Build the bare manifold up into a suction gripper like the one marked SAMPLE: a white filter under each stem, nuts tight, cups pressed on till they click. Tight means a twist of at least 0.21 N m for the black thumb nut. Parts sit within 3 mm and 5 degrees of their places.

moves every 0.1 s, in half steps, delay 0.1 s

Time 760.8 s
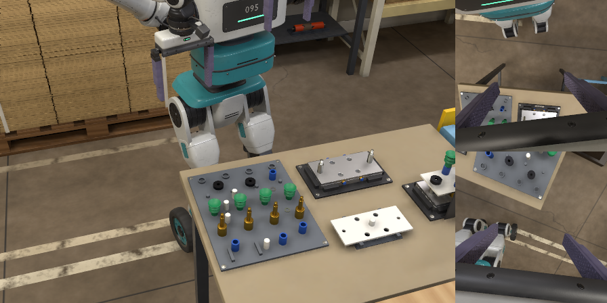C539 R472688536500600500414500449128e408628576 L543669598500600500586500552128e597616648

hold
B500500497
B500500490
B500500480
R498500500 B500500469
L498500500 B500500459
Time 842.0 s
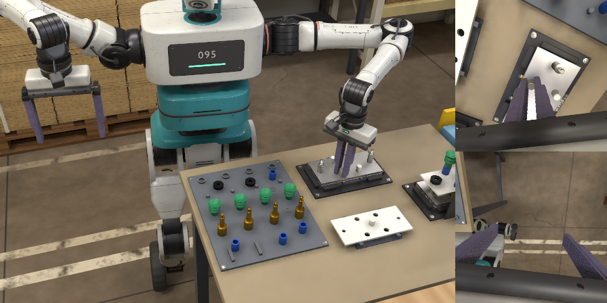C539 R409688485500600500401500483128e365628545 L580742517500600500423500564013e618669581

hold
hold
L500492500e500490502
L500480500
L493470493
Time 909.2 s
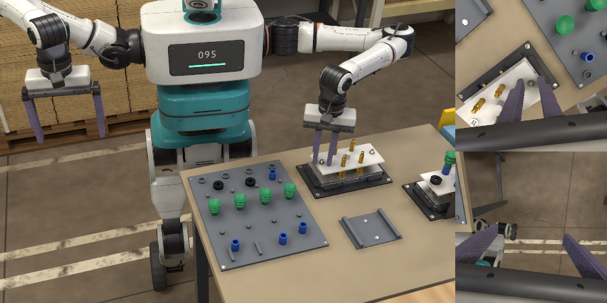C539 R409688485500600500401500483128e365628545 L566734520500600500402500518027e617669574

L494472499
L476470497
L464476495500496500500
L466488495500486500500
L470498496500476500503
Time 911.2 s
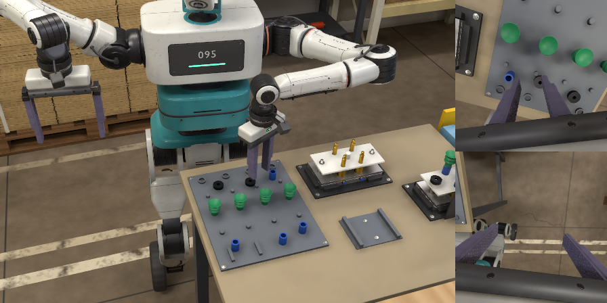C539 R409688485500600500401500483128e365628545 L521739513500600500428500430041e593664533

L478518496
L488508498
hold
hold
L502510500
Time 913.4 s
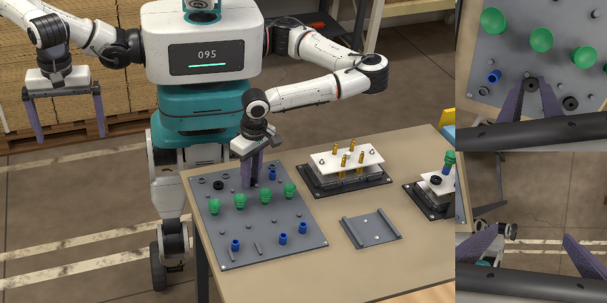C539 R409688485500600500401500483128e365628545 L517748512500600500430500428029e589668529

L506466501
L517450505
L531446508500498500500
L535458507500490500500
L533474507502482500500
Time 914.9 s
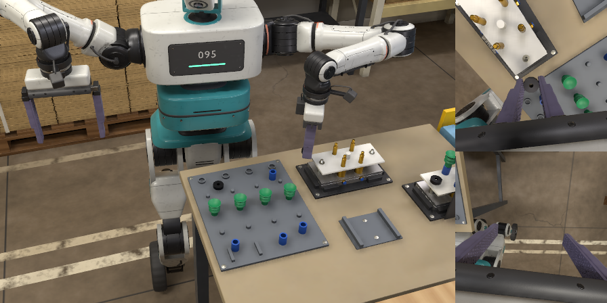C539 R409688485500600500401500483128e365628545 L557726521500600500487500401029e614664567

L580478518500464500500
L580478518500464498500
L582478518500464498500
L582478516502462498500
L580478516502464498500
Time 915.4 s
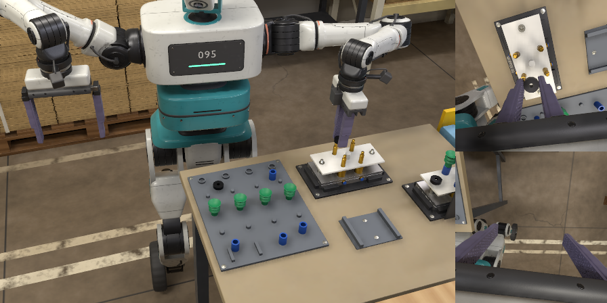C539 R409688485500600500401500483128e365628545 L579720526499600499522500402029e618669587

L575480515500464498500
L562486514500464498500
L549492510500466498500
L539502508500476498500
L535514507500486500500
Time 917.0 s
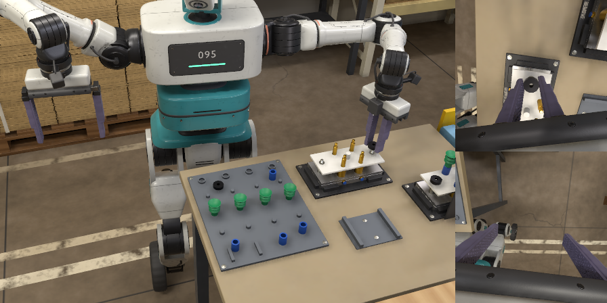C539 R409688485500600500401500483128e365628545 L603730531500600500556500417029e617675604

L502510502
L500510500
L500510500
L500508500
L500500500
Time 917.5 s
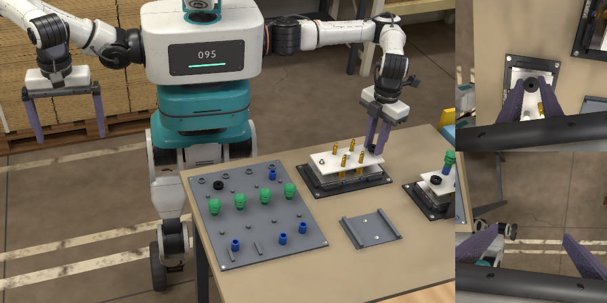C539 R409688485500600500401500483128e365628545 L603732532500600500556500417029e617675605

hold
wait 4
L500500500500546500500
L500500500500592500500
L500500502500608500500
L500500502500610500500
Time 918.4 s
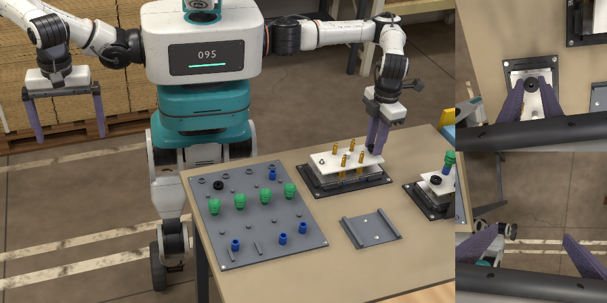C539 R409688485500600500401500483128e365628545 L603732532500600500525500403029e617675605

L500500502500612500500
L500500502500612500500
L500500502500610500500
L499500504500610500500
L501500504500612500500
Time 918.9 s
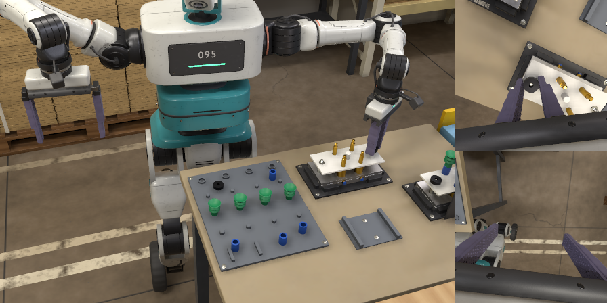C539 R409688485500600500401500483128e365628545 L603732531500600500429500430029e617675604

L501500504500612500500
L501500504500610500500e499506504
L501500504500610500500
L503500505500610500500
L503500505500610500500
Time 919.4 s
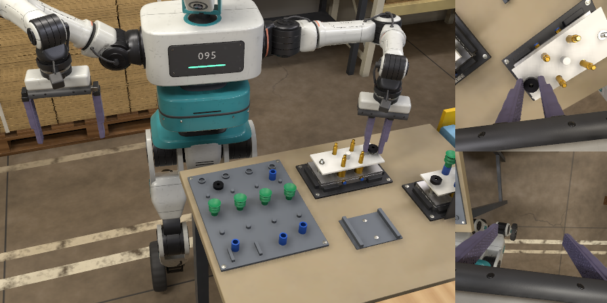C539 R409688485500600500401500483128e365628546 L603732531500600500404500527029e617675604

L503500505500610498500
L503500505500612498500
L505500503500612498500
L505500503500610498500
L505500503500610498500
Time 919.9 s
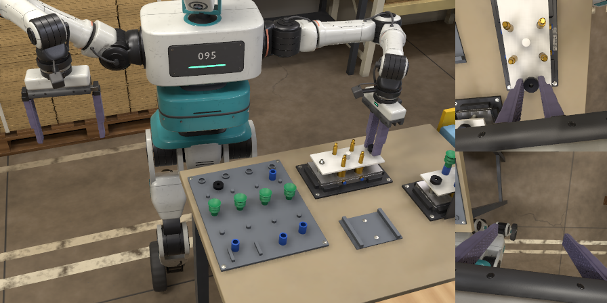C539 R409688485500600500401500483128e365628546 L602732531499600500485500599029e617675605

L505500503500610498500
Re498500500 L506500501498610498500e500506502
L506500501498602498510
L504500501498562500508
L504500501500510500500
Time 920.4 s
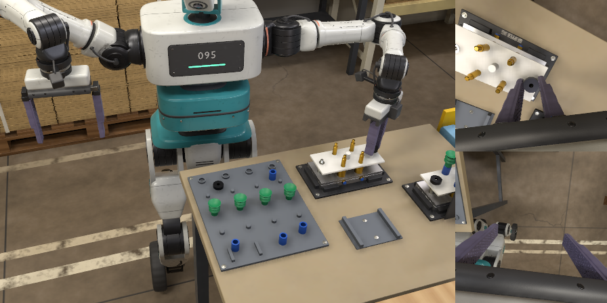C539 R409688485500600500401500483128e365628545 L603732532500600500570500572029e617675605

L504500501500456500500
L502500500498416500500
L500500500498400500500
L500500500500396500500
L500500500502396500500
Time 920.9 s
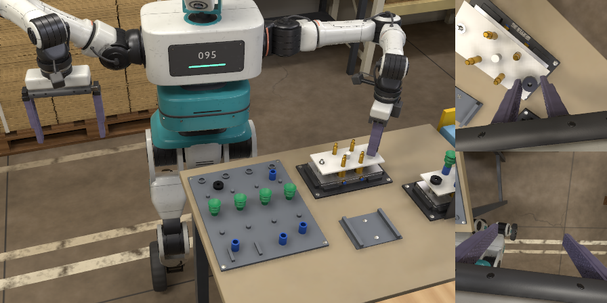C539 R409688485500600500401500483128e365628545 L603732532500600500533500594037e617675605

L500500500500398500500
L500500500500398500500
L500500500500396500500
L500500500500396500500
Re498500500 L500498500500398500500e500506500
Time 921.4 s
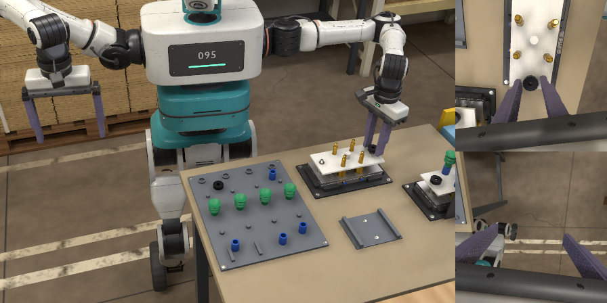C539 R409688485500600500401500483128e365628545 L603732532500600500433500574037e617675605

L500498500500398500500
L500498498498396500500
L500502500500396500500
L500500500500398500500
L500500500500398500500
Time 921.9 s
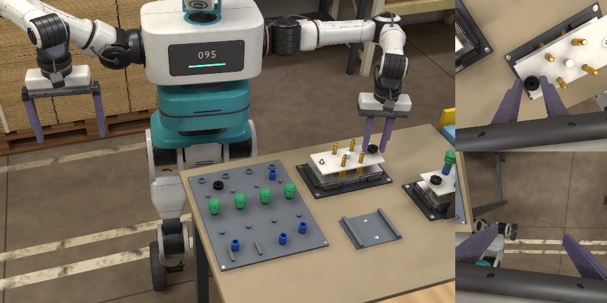C539 R409688485500600500401500483128e365628545 L603732532500600500401500486037e617675605

L500500500500398500500
L500500500500396500500
L498500500500396500500
L498500500500398500500
L500500500500398500500
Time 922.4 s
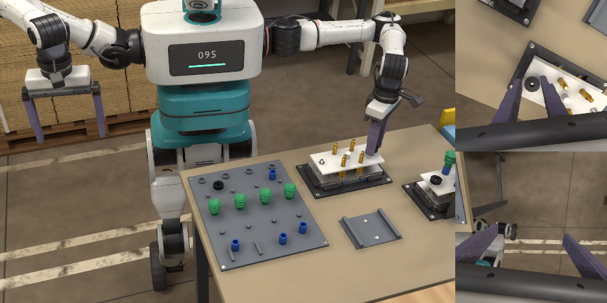C539 R409688485500600500401500483128e365628545 L603732532500600500456500410037e617675605

Re500498500 L500500500500398500500e500506500
L500500500500396500500
L500498498500396500500
L500500500500404500483
L500500500500444500500
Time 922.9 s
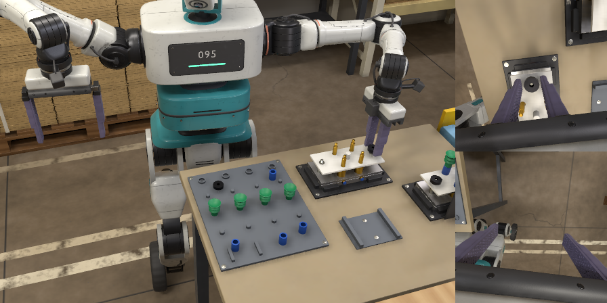C539 R409688485500600500401500483128e365628545 L603732532500600500541500409037e617675605

L502500500500492500500
L500500500500548500500
L500500500500590500500
L500500500500608500500
L500500502500610500500
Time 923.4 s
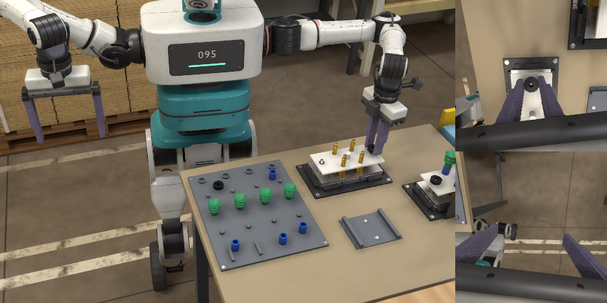C539 R409688485500600500401500483128e365628545 L603732532500600500531500405029e617675605

L500500502500612500500
L500500502500612500500
L500500502500610500500e500504500
L502500502500610500500
L501500504500612500500
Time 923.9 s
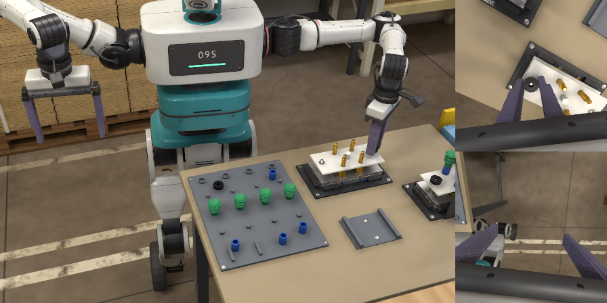C539 R409688485500600500401500483128e365628545 L603732531500600500434500425029e617675605

L501500504500612500500
L501500504500610500500
L501500504500610500500
L503500505500610500500
L503500505500610498500
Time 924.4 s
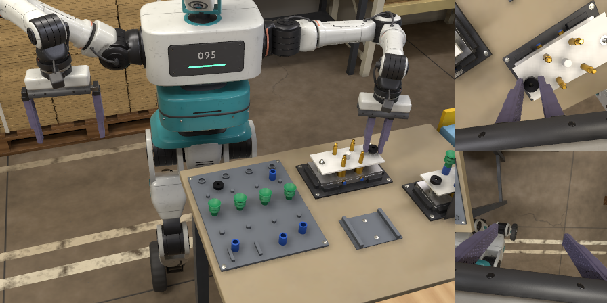C539 R409688485500600500401500483128e365628545 L603732531500600499402500520029e617675605

Re498500500 L503500505500610498500e500506500
L503500505500612498500
L504500503500612498500
L504500503500610498500
L504500503500610498500
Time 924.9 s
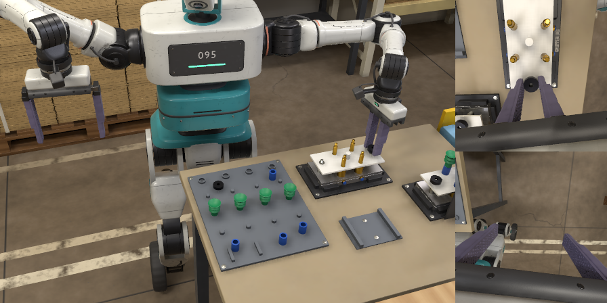C539 R409688485500600500401500483128e365628545 L603732531499600499479500598029e617675605

L504500503500610498500
L504500503500610498500
L504500501498604498500
L504500501498566498500
hold
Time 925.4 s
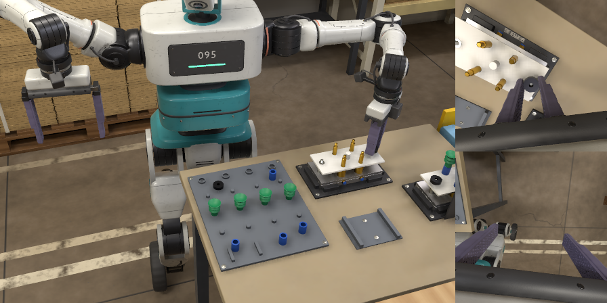C539 R409688485500600500401500483128e365628545 L603732532499600500569500572029e617675605

L504500501
hold
L500500500500500500500
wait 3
L502500500500496500510
L504500501500486500509
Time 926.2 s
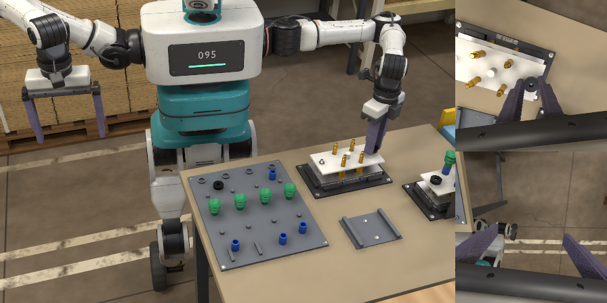C539 R409688485500600500401500483128e365628545 L603732532500600500572500569029e617675605

L504500501500448500500
L504500501500410500500
L504500501500392500500
L500500500500388500500
L498500500500388500500
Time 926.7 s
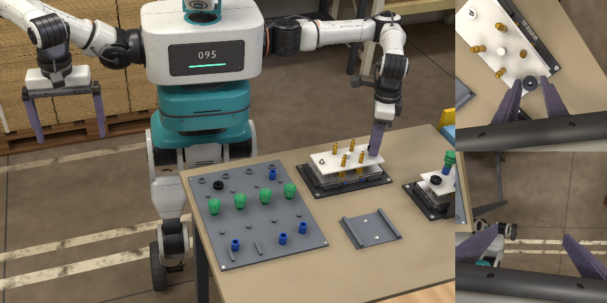C539 R409688485500600500401500483128e365628545 L603732532500600500513500599038e617675605

L498500500500390500500
L500500500500390500500
L500500500500388500500
L500500500500388502500
L500500500500390502500
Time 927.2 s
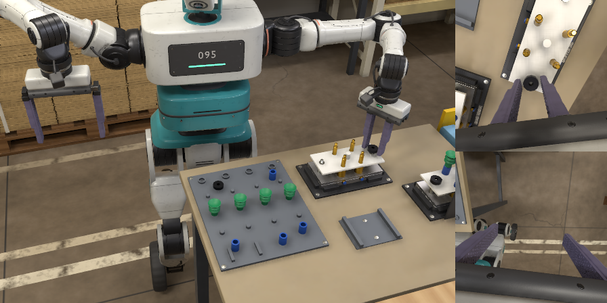C539 R409688485500600500401500483128e365628545 L603732532500600500420500560038e617674605

L500500500500390500500
L500500500500390500500e502504498
L500500498500390500500
L500500500500388500500
L500500500500388500500
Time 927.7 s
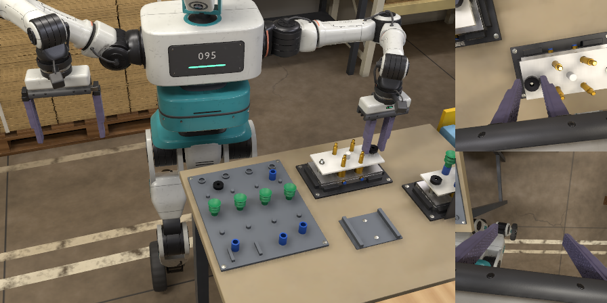C539 R409688485500600500401500483128e365629545 L603732532500600500408500461038e617674605

L500500500500390500500
L500500500500390500500
L500500500500390500500
L500500500500388500500
L500500500502388500500
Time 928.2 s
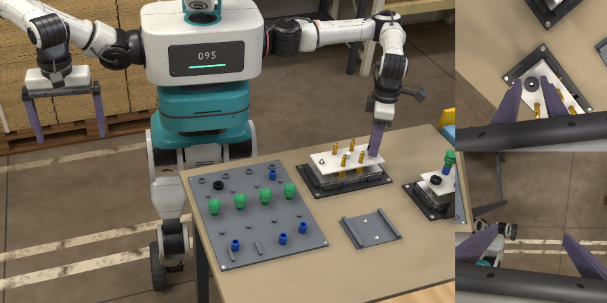C539 R409688485500600500401500483128e365629545 L603732532500600500487500401038e617674605

Re498500500 L500500500500390500500e500506498
L500500500500398500482
L500498500500438500500
L500502502502490500500
L500500500500548500500
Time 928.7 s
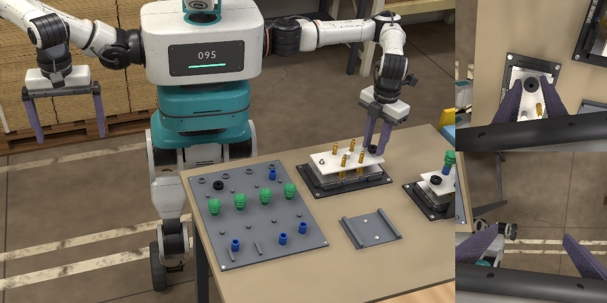C539 R409688485500600500401500483128e365629545 L603732532500600500560500420028e617674605

L500500500500590500500
L500500500500608500500
L500500502500610500491
L500500502500612500500
L500500502500612500500
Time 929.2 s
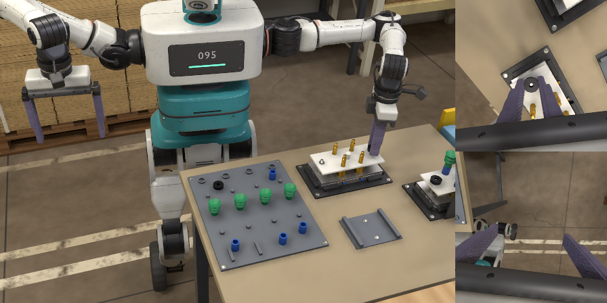C539 R409688485500600500401500483128e365629545 L603732531500600500470500405027e617674605

L500500502500610500500
L499500504500610500500
L499500504500612500500
Re500498500 L501500504500612500500e500506502
L501500504500610500500
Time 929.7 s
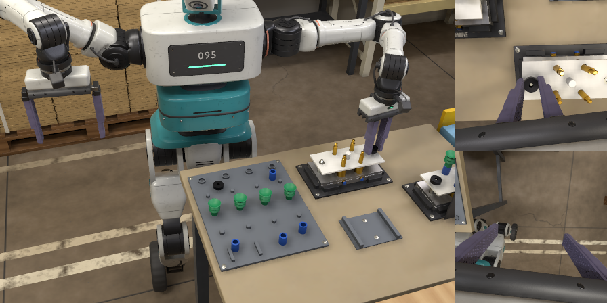C539 R409688485500600500401500483128e364629545 L603732531500600500405500469027e617674605

L501500504500610500500
L503502505500610500500
L503502505500610498500
L503502505500610498500
L505502505500612498500
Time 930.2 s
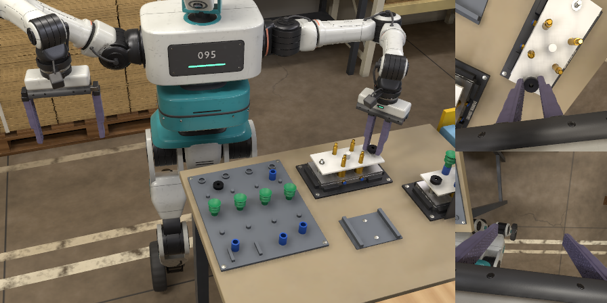C539 R409688485500600500401500483128e364628545 L602732531499600500425500566027e617674605

L505502505500612498500
L505502503500610498500
L505502503500610498500
L505502503498610498500
L506502501498610498500e501504504
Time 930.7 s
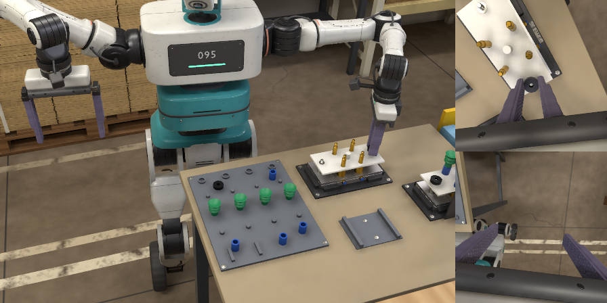C539 R409688485500600500401500483128e364628545 L602732532499600500521500598027e617674605

L506502501498602500510
L506502501500562500500
L504500501500510498500
L502500498498452500500
L500500500498410500500
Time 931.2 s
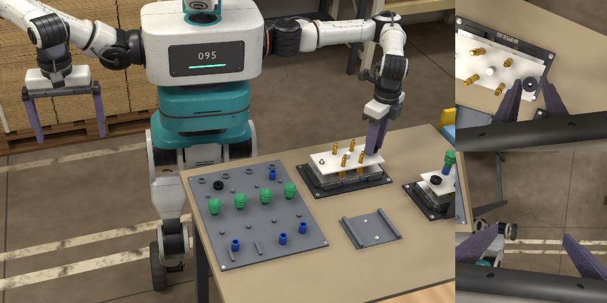C539 R410688485500600500401500483128e365629545 L603733532500600500566500575037e617674605

L500500500500392500500
L500500498500390500500
L500500500500390500500
L500500500500388500500
Re498500500 L500500500500388502500e500506500
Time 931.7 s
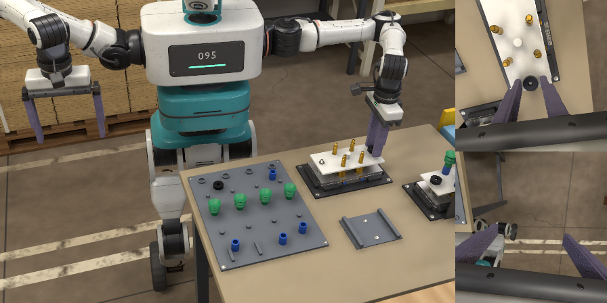C539 R409688485500600500401500483128e365629545 L603733532500600500471500596037e617674605

L500500500500390502500
L500498498500390500500
L500502502500390500500
L500500500500390500500
L500500500500388500500
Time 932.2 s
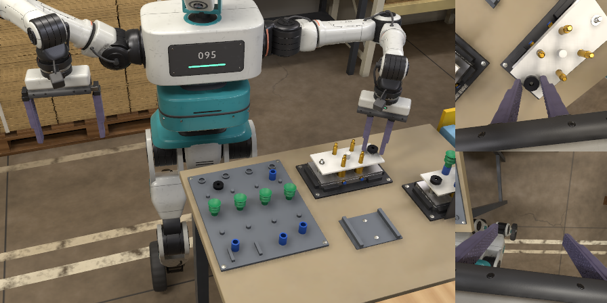C539 R409688485500600500401500483128e364629545 L603733532500600500403500523037e617675605

L500500500500388500500
L500500500500390500500
L500500500500390500500
L500500500500388500500
L500500500500388500500
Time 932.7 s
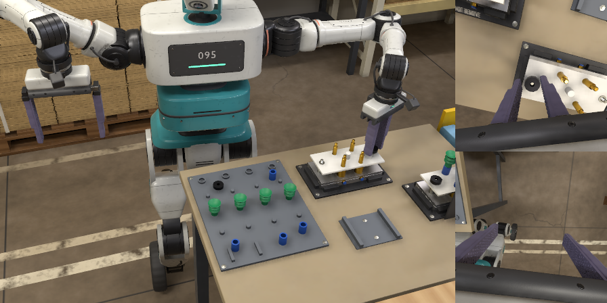C539 R409688485500600500401500483128e364629545 L603733532500600500431500427037e617674605

L500500500500390500500
Re500498500 L500500500500390500500e500508498
L500500500500390500500
L498498498500390500500
L500502500502396500500
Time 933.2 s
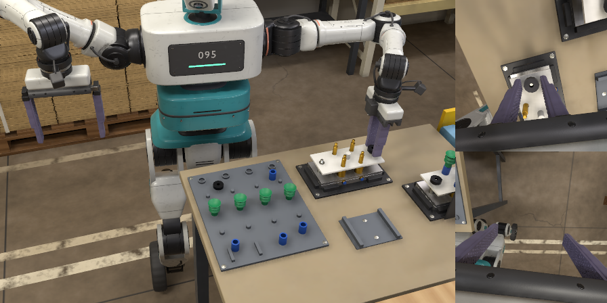C539 R409688485500600500401500483128e364629545 L603733532500600500529500404037e617675605

L500500500500436500500
L500500500500478500500
hold
hold
L500500502500504500482
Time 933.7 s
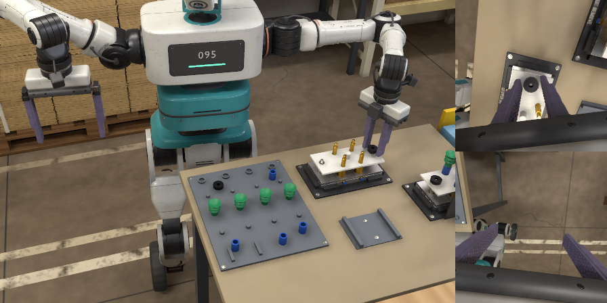C539 R409688485500600500401500483128e364629545 L603733532500600500563500423037e617675605

L500500502500512500500
L500500500500550500500
L500500498500590500500
L500500500500608500500
L500500502500610500500
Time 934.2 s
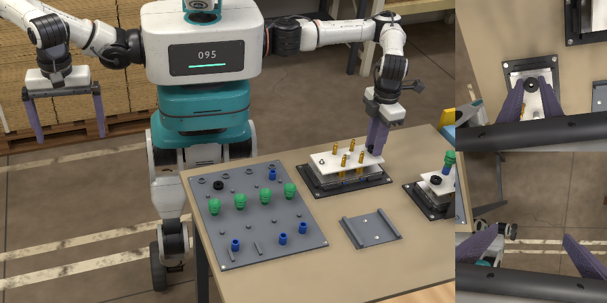C539 R409688485500600500401500483128e364629545 L603733532500600500521500402029e617674605

L500500502500610500500
L500500502500610500500
L500500502500612500500
L499500504500612500500
L499500504500610500500
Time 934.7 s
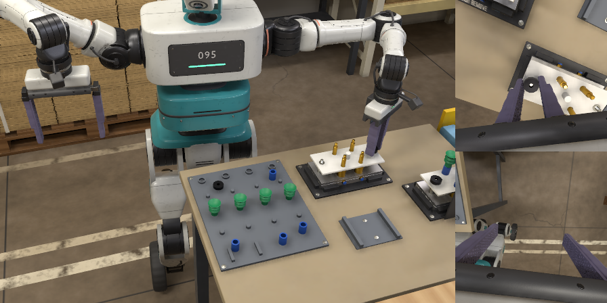C539 R409688485500600500401500483128e364629545 L603733531500600500426500433029e617674605

L501500504500610500500e502504502
L501500504500612500500
L501500504500612500500
L503500507500610498500
L503500505500610498500
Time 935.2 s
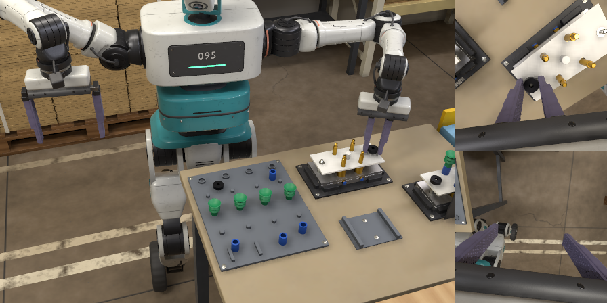C539 R409688485500600500401500483128e365629545 L603733531499600499405500531029e617674605

L503500505500610498500
L505500505500610498500
L505500505500610498500
L505500503500610498500
Re498500500 L505500503498612498500e500506500
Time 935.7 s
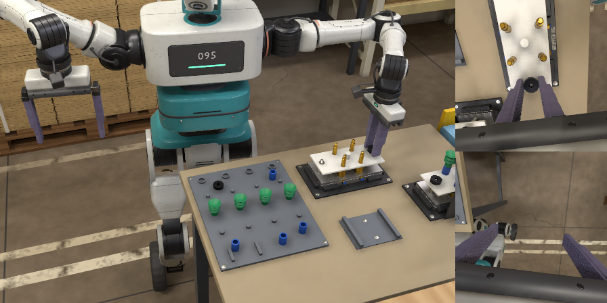C539 R409688485500600500401500483128e365629545 L602733531499600500489500599029e617674605

L505500503498612498500
L506500501498610498500
L506500501498602498510
L506500501498560498508
L506500499498510498500
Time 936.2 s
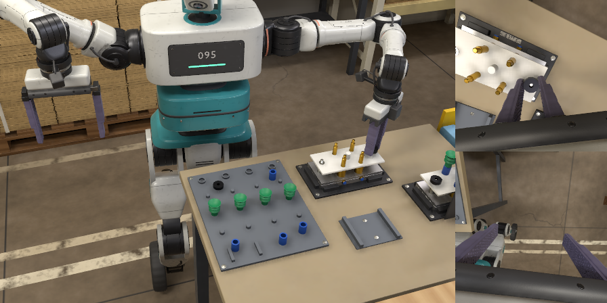C539 R409688485500600500401500483128e364629545 L602733532499600500569500572029e617674605

L502500498500454500500
L500500500500410500500
L500500500500392500500
L500500500500388500500
L500500500500388500500
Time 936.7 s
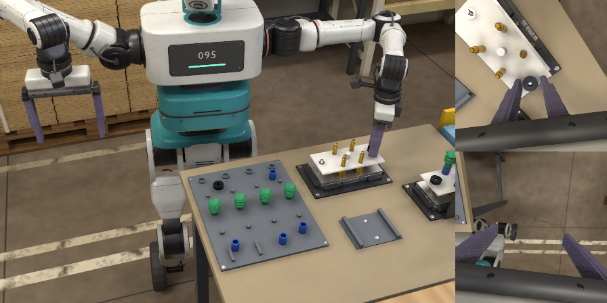C539 R409688485500600500401500483128e364629545 L603733532500600500513500599037e617674605

L500500500500390500500
L500500500500390500500
Re500498500 L500500500500388500500e500506502
L498500500500388500500
L500500498498390500500
